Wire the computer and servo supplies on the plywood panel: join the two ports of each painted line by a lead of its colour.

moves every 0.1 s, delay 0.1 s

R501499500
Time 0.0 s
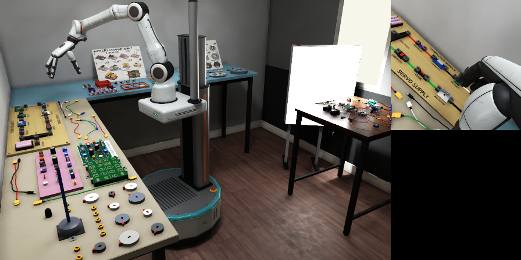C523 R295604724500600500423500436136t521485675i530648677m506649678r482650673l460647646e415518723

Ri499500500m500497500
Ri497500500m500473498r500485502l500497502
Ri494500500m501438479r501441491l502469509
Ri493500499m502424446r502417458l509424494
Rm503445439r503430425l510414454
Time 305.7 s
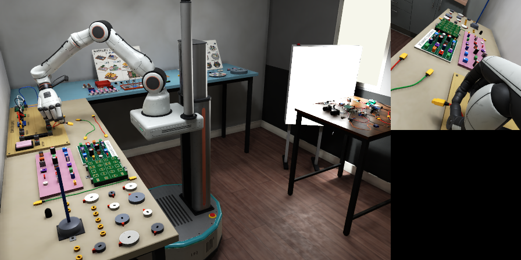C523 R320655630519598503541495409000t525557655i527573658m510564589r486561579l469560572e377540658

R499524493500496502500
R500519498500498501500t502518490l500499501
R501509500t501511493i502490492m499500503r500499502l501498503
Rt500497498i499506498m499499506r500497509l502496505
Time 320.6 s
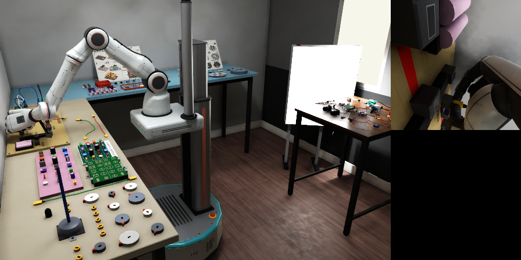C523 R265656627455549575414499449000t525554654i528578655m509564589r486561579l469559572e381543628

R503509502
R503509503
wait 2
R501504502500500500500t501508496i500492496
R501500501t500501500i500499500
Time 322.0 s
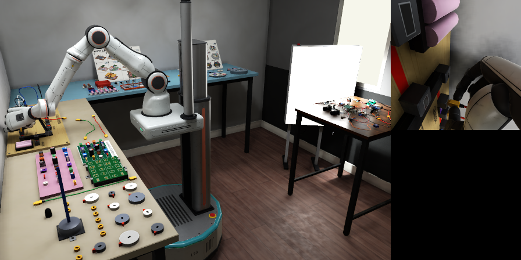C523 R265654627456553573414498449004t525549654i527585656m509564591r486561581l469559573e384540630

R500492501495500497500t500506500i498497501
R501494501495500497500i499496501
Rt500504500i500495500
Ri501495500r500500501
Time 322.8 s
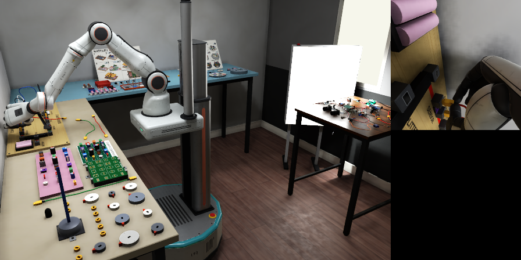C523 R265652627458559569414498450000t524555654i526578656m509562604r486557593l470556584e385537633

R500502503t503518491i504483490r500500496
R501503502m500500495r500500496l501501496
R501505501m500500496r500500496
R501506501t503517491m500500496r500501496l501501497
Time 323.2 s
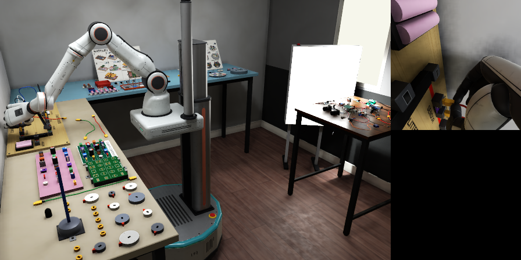C523 R265652627458559569414498450000t524555654i526578656m509562597r486557587l470557578e385537633

R502507502m500500496r500501496l500501497
R502507502m500500496r500501496l500501497
Rm500500496r499501496l500501497
Rm500501496r499501496l500501497
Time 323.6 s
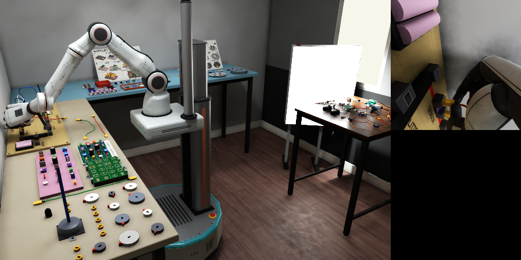C523 R265652627458559569414498450000t523555654i526578656m509562593r486558583l470558575e385538633

hold
Rm500502498r500502498l500501498
R503507501
R506507501
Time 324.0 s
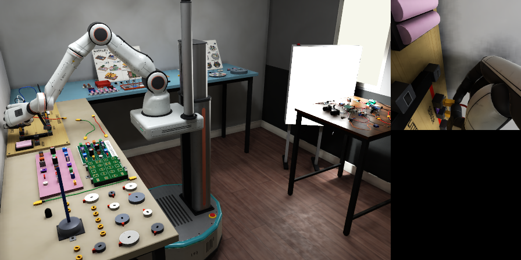C523 R265652627458559569414498450000t523555654i526578656m509564589r486560580l469560572e385538633

R508506501
hold
R502504501
R503504501
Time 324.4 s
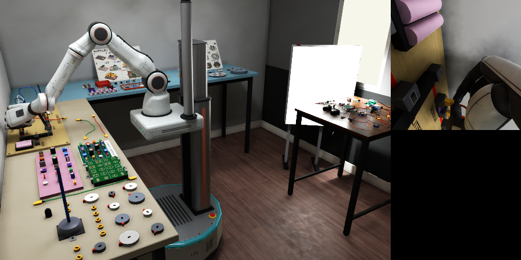C523 R266653627458559569414498450000t524556654i526578657m509564589r486560580l469560572e385538632

R504505502
R503505501
R502505501
hold
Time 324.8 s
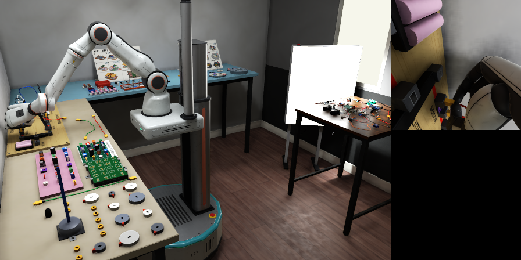C523 R266653627458559569414498450000t524556654i526579657m509564589r486560580l469560572e385538632

R503505502
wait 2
R502503501t503515492i503484491m500500501r499501501l501499501
R501501501500500500500t502506496i502493495m500501505r500498503l502497503
Rt501496500i500503499m500496510r500498507l501498506
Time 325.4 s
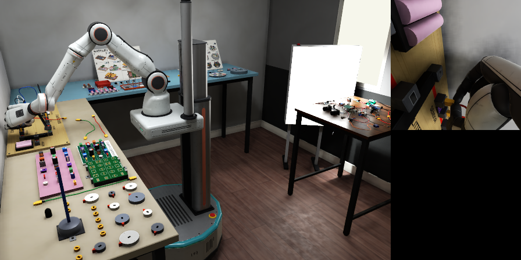C523 R266653627458559569414498450000t524555654i526578657m509564591r486560581l469558574e385538632

R501501501t500492501i499507500m500495511r500497512l501498507
Rt500491501i499508501m500499510l500499505
Rt500494501i499506501m500501506
Rt500499500i499501500m500501503r500500502l500500502
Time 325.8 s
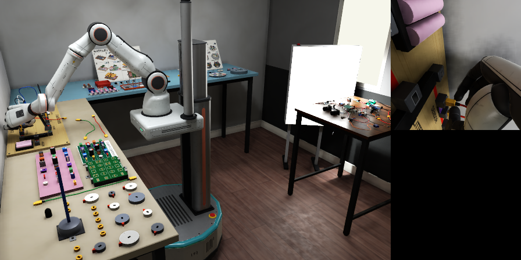C523 R266653627458559569414498450006t524547655i525587657m509561604r486557593l469556581e385538632

Ri500499500m500501502l500500502
R501498500t500499500i500501500l500500502
R506493496500498501500t500494500i499506500l501500502
R513487493500496501500
R522483497500491500500l501499502
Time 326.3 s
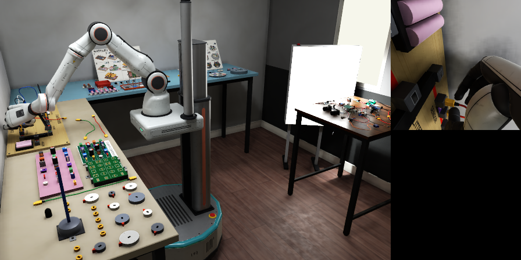C523 R267652625456558568415497448011t524544655i525590657m509562606r486557593l470556583e388535633

R528483505500487500500
R529486511500484500500
R527489513500483499500
R523493514501484498500
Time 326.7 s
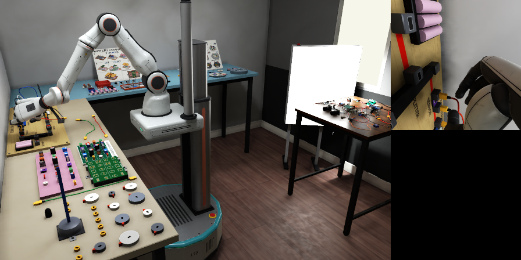C523 R279644627440557556430497429015t524541655i524593657m509562606r486557594l470555585e400524642

R522495514501484498500
R521495514501485498500
R521494514501486498500
R519494515501486497500
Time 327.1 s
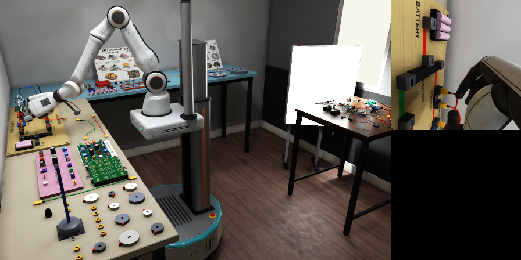C523 R288642632430557543449501414015t524541655i524593657m509562606r486557594l470555585e408519650

R518495515501486497500
R517496517502486498500
R517497517502486498500
R515497518502486497500
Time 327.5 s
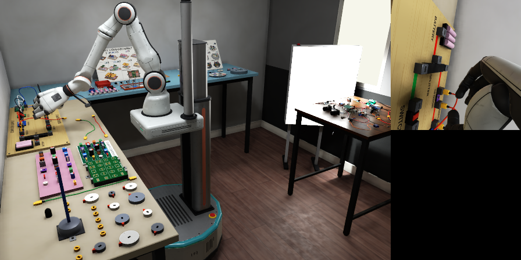C523 R295640638423558529468505405015t524541655i524593657m509562606r486557594l470555585e415516657

R514497520502486496500
R511497522502486496500
R510498524502485496500
R509499527503484495500
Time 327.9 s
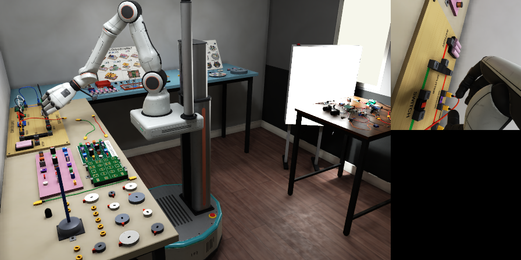C523 R300639646421560513491509401015t524541655i524593657m509562606r486557594l470555585e417515662

R507499528503483494500
R504498529503483493500
R502499529504484493500
R501500530504484492500
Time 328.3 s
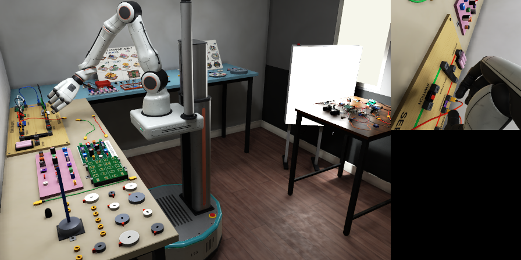C523 R302639657425566496518514403015t524541655i524593657m509562606r486557594l470555585e413517668

R500501529504484492500
R498501528504484493500
R496501528505483493500
R496502527505484492500
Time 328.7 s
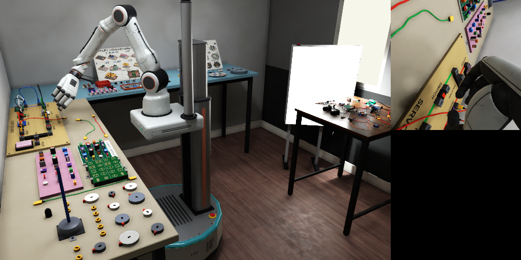C523 R302639669435574482544517411015t524541655i524593657m509562606r486557594l470555585e403523675

R496503526505484492500
R495503527505484492500
R495504526505485493500
R495505526505484493500
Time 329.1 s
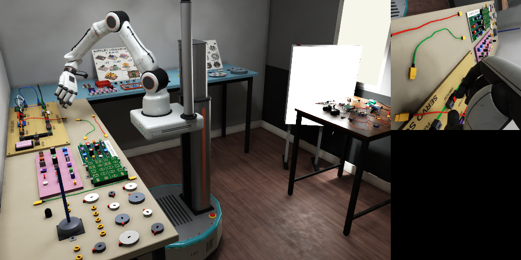C523 R301641680450582474565516426015t524541655i524593657m509562606r486557594l470555585e392531681

R495506526505484493500
R494510525505485493500
R494517523505486494500
R495522517504489495500
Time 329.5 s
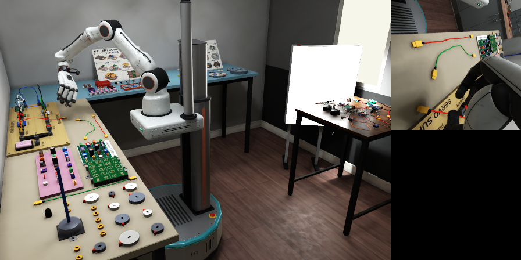C523 R299645689464588469581513442015t524541655i524593657m509562606r486557594l470555585e379544686

R496522508503494497500
R497517502502497499500
hold
hold
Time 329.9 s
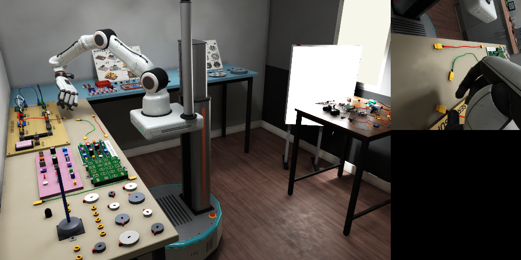C523 R298654692471590469586511450015t524541655i524593657m509562606r486557594l470555585e374551688

hold
hold
R498507495
R495515491
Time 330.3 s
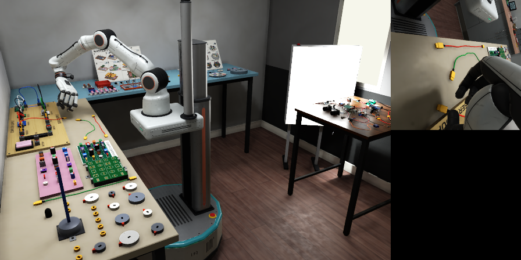C523 R298654692470590469586511450015t524541655i524593657m509562606r486557594l470555585e374551687

R495520491500499500500
R497520494
R499517497
R501513499
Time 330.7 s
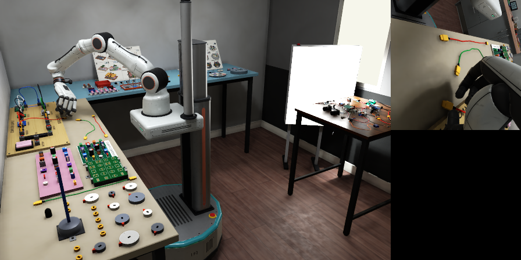C523 R296664689471590469587511451015t524541655i524593657m509562606r486557594l470555585e371556687

R501506500
hold
hold
Rt501506501i501494500
hold
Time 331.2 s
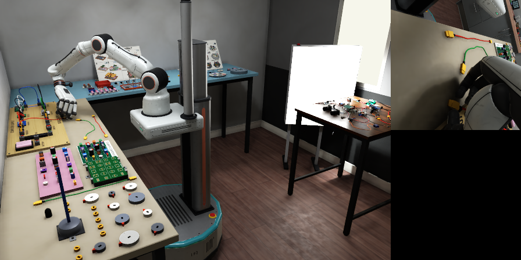C523 R295665689470590469586511451014t524542654i524592657m509562606r486557594l470555585e370557687

hold
Rt500499499i500499499
Rt500501498i500497498m500500497r500501498l500501498
Rt500504497i501495497m500499495r500500496l501500496
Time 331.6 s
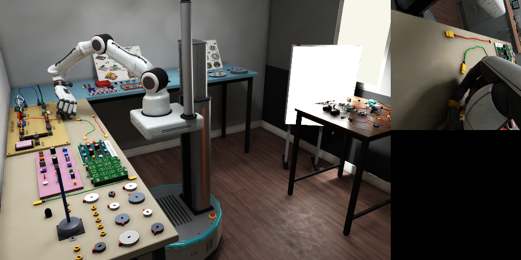C523 R295666689471590469586511451006t525547654i525587656m509562605r486557593l470555584e370557687

R501499500t500505498i501494498r500500496l501501496
Rt500500502i500500502m500500503r500500502l500500502
Rt500498501i500502501m500500504l500500503
Rt500500501i500499500m500501500r500501500l500500501
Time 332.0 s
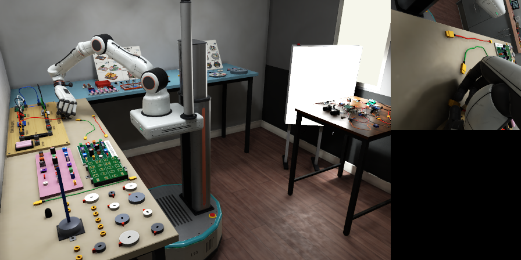C523 R295666689471590469586511451003t525549654i526585656m509561605r486557593l470556584e370557687

Rt500499501i500500501m499500501r500500501l500500501
Rt500500501
R501500499t500505501
hold
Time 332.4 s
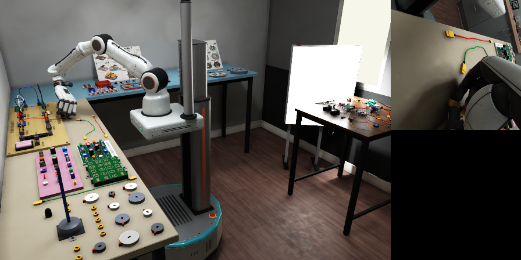C523 R295665689471590469586511451001t525550655i526584657m508561605r486557594l469556585e370557687

Rt500500499
Rt500501498i500496498m500501499r500500499l501500499
Rt500502498i500495498m500500496r500501496l501500497
Rm501500495r500500496l501500496
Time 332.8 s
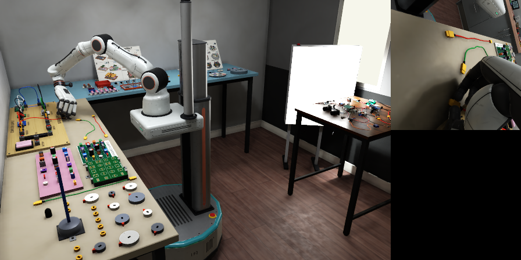C523 R295666689471590469586511451001t524551654i526583656m509562603r486557592l470556583e370557687

R501498500m500500495r500500496
R501495500m500500496r500501496l500501497
R501490499t501503499m500501496l500501497
R501486499m500500496r499501496l500501497
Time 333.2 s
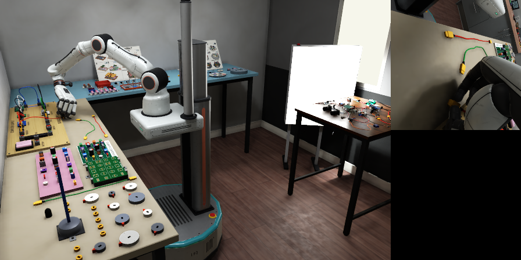C523 R295664689471590469586511451000t524551654i526582656m509562597r486558587l470557579e371556687

R501487499m500501497r499501497l500501497
Rt500503499
R501498500
Rm500500499r500501499
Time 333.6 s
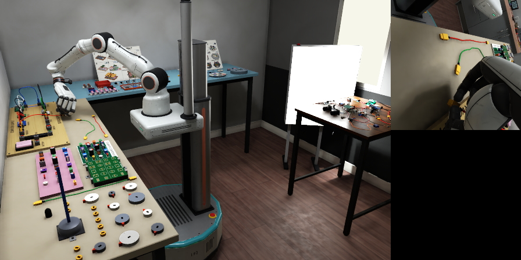C523 R295661689471590469586511451001t525551655i526582656m509563594r486559584l469558576e371555687

hold
R503498497500501499500
R506495490500505498500
R509492484499509498500
